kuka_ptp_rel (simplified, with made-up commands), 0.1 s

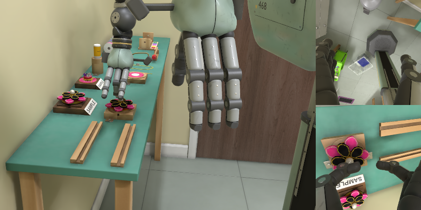R joints 97 77 -116 120 -58 0 59, 421 -325 73, 10 27 -96, 31 91 29, 27, tips 0 -23 129, 23 103 129, 0 22 131, -23 102 129. L joints -21 137 34 131 -61 34 -108, 404 268 312, 0 0 -100, 0 -100 0, 126, tips 0 76 145, 23 -74 147, 0 -74 147, -23 -74 147. Torso joints 799. Base. Camera 570 704 488, -24 -89 -39, -97 24 4

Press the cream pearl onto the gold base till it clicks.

R: PTP_REL {A1 -0.37, A2 0.47, A3 -0.02, A4 -0.13, A5 1.06, A6 0.51, A7 -0.65}
